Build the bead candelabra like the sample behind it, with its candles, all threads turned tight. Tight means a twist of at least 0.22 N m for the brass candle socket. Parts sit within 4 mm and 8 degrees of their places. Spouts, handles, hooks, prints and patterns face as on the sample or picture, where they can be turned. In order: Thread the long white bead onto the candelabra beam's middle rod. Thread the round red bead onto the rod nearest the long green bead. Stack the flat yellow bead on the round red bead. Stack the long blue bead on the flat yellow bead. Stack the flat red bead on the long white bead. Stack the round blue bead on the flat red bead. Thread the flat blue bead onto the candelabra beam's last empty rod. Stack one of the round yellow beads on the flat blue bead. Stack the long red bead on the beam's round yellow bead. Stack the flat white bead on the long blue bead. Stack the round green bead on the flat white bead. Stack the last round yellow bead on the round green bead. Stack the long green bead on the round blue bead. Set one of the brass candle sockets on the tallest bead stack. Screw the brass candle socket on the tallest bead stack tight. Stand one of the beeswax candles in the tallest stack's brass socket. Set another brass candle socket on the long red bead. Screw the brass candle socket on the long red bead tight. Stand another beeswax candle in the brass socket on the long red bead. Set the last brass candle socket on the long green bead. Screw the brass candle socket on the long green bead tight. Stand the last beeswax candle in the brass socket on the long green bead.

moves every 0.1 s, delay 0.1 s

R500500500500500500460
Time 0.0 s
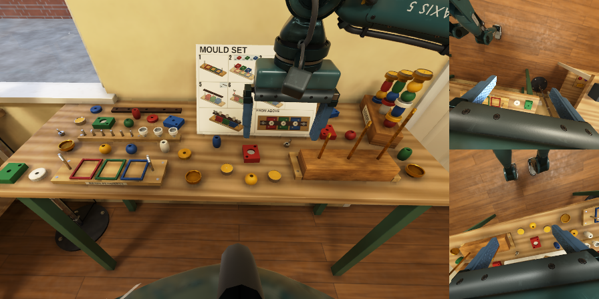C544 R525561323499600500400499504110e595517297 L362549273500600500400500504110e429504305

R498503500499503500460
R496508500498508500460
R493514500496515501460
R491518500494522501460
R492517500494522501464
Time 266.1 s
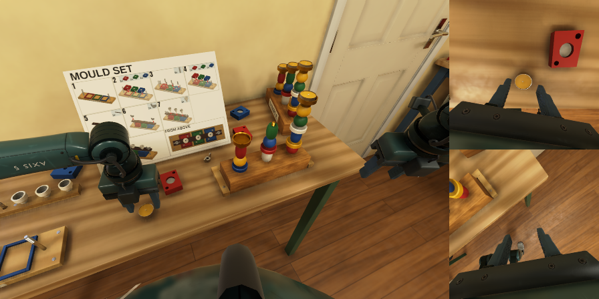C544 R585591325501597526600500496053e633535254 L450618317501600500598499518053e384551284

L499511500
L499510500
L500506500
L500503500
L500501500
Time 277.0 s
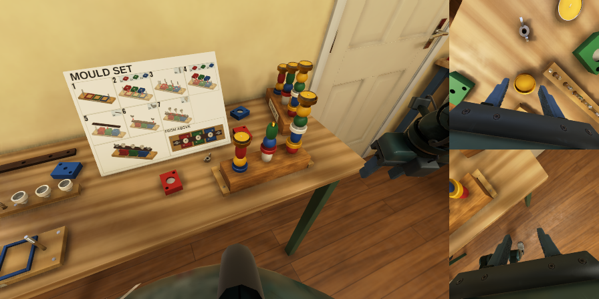C544 R585591325501597526600500496053e633535254 L317619285500600500564500577061e367537235

L500506500
L500504500
hold
hold
hold
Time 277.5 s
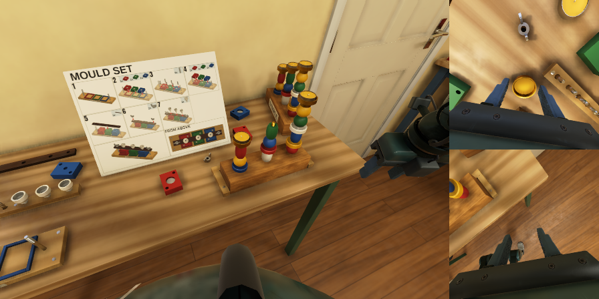C544 R585591325501597526600500496053e633535254 L317622285500600500564500577061e367538237

L500500500500500500479
hold
hold
hold
hold
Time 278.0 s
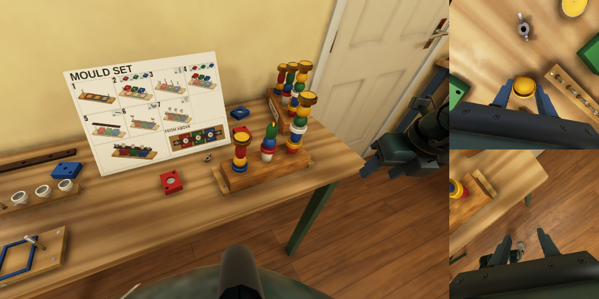C544 R585591325501597526600500496053e633535254 L317622285500600500564500577046e367538237

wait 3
L501491500
L503480501
L512467503e500496481
L522459506500501499500e502495476
L534460510e502496477
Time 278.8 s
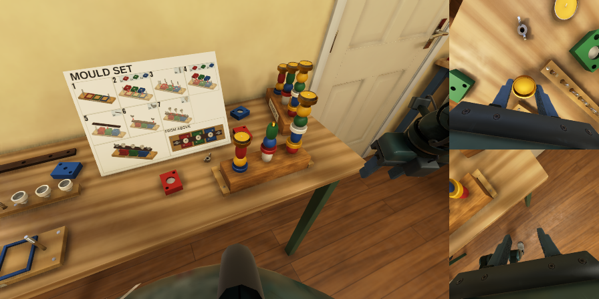C544 R586591325501597526600500496053e633535254 L319615286500600500564500577045e367536232

L543467512500502499500e502497481
L549477515500503500500
L552484516500503499500
L554490516499502499500
L555493516499502499500
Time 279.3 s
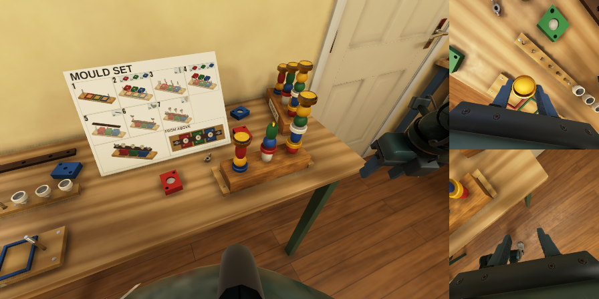C544 R585591325501597526600500496053e633535254 L341599293500600500567500574045e368535223

L555495516500503499500
L555495516500503499500
L556495516500502499500
L556494516500502499500
L555494515500502499500
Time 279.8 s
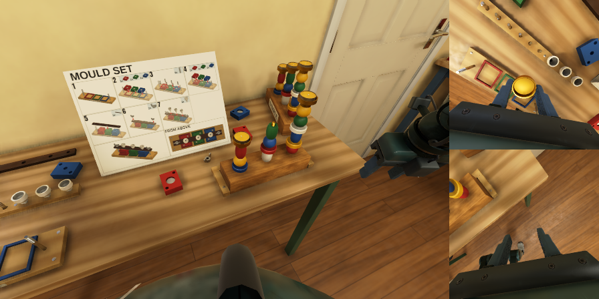C544 R585591325501597526600500496053e633535254 L369596301500600500570500572045e367534227

L555493514500502499500
L555493514500502499500
L555493514
L555493514499502500500
L555492514
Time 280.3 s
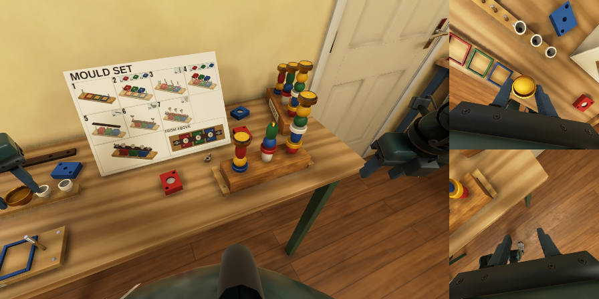C544 R585591325501597526600500496053e633535254 L398593309501600500572500569045e367537241

L555492513500502499500e508505546
L555491513e511501546
L555491513500502499500
L555491513
L555491512500501500500
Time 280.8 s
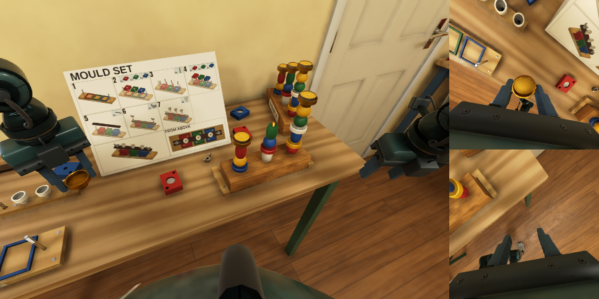C544 R586591325501597526600500496053e633536254 L426588316501600499574500567045e372539265

L555491512500501500500
L555491512
L555490513500502499500
L555490513
L555489513500502499500e543493538
